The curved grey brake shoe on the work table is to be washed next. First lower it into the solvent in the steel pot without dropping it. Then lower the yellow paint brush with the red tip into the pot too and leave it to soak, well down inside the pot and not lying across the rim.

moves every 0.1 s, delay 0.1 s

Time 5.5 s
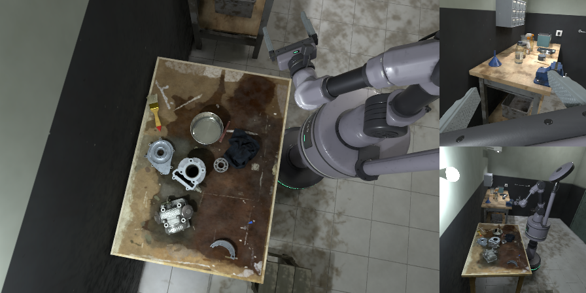C580 R551679383481519596593473524110e608600309

hold
R500502500
R500507500e500507500
R500513500e501514500
R500519500e500519500
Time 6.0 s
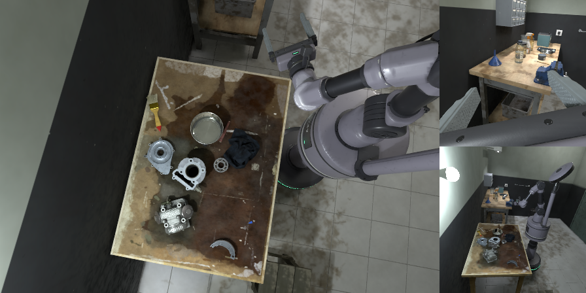C580 R551681383481519596593473524110e608601309

R500524500e496521501
R500526500e495522501
R500522500e498521500
R500520500e501520500
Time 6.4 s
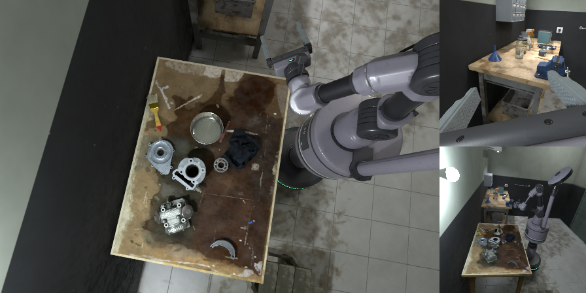C580 R551692383481519596593473524110e606610310

R500520500e501520500
R500520500e501520500
R500520500e501520500
R500521500e500521500
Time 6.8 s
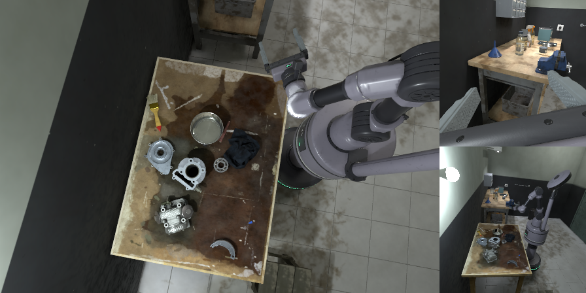C580 R551700383481519596593473524110e606619310

R500521500e500521500
R500520500e501520500
R500519500e501520500
R500519500e501520500
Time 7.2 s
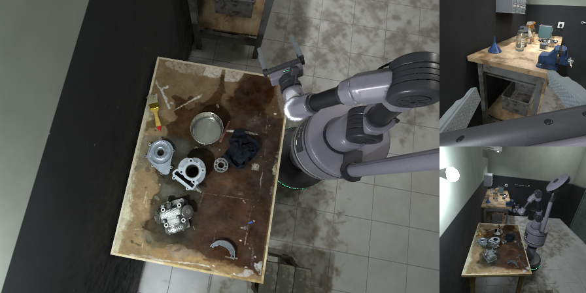C580 R551710383481519596593473524110e606628310

R500516500e505519499
R500511500e507515499
hold
hold
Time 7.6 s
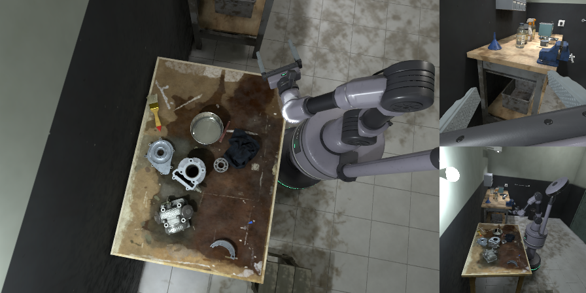C580 R551715383481519596593473524110e608636309

hold
hold
hold
R489500484499495500500
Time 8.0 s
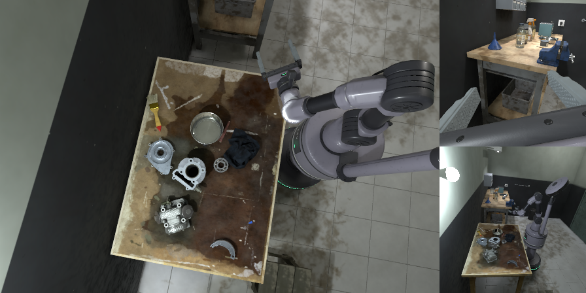C580 R551715383481519596593473524110e608637309

R478499468498490501495
R473499457497487501500
R472500454496486501493
R473501451496486501500
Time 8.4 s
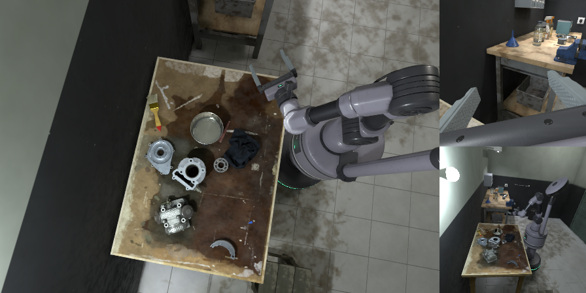C580 R542715368467522592589475538107e611636306

R475503449497485500500
R478506448497485498500
R481509448496485497495
R485513448497485496500
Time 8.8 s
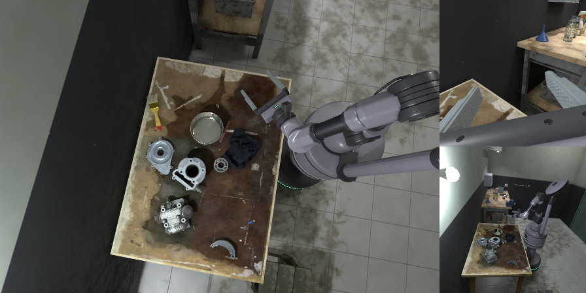C580 R531717346449526582579476557098e613636303

R488516448498485494497
R492520448498485493500
R496524449499486492500
R500528451500487490500
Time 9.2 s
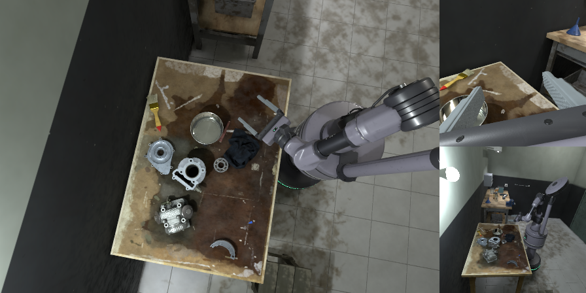C580 R527724324436533569563471572095e612636298

R504532453501487489494
R508534457502488488500
R509534459503489488500
R502529455501490491500
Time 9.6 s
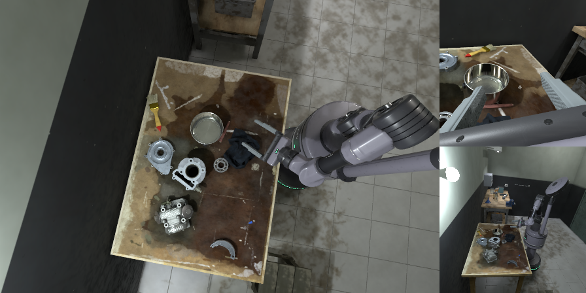C580 R529738304431541559544459580089e606639289

R494521450498492494495
R490517447496493496500
R489517447495494497497
R489517448494494498500
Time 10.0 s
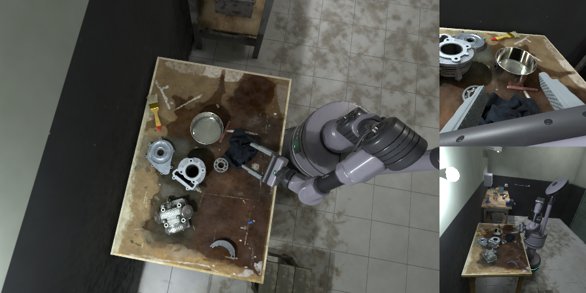C580 R527747283428547551532458585081e601644277

R489517448494495498497
R490516447494496498500
R489516447494496499497
R489516448493496499500
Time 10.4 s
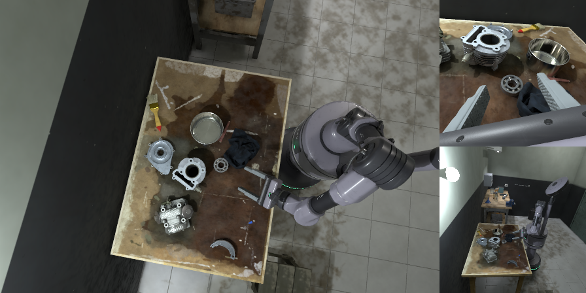C580 R522754260426552543526464589075e598650266

R490516447492496499497
R490516447492497499500
R490516447492497499497
R489517447491497500500
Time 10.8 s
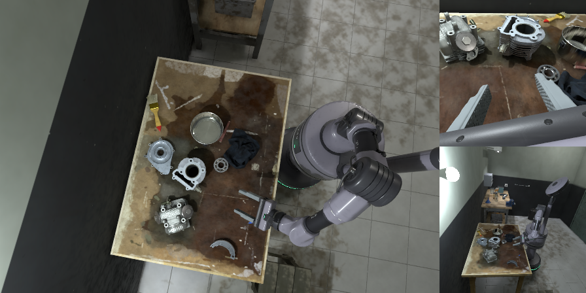C580 R518761238426557535523473593069e595658256

R490516447491497500500
R490516447490497500500
R489516447490497500495
R490515448490498500500
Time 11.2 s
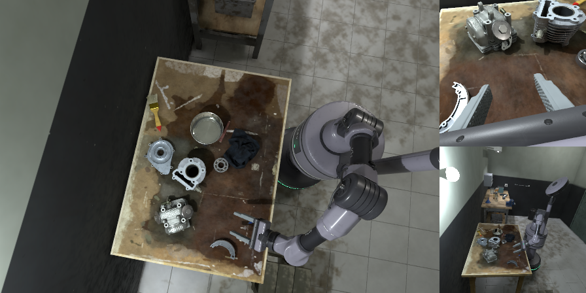C580 R513768215425561526521485597064e592668247

R490514450490498500500
R491513456491497500500
R493510465492497500500
R497505480
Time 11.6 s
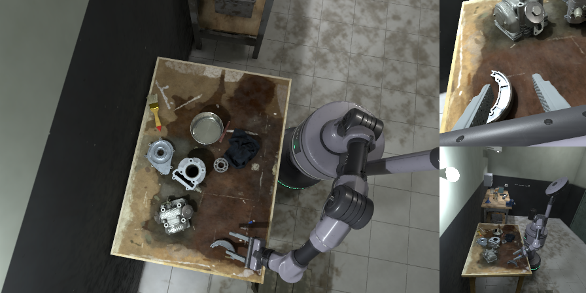C580 R509774195425564517519497598064e590680239

R499502493497499500497
R499500498499499500497
hold
hold
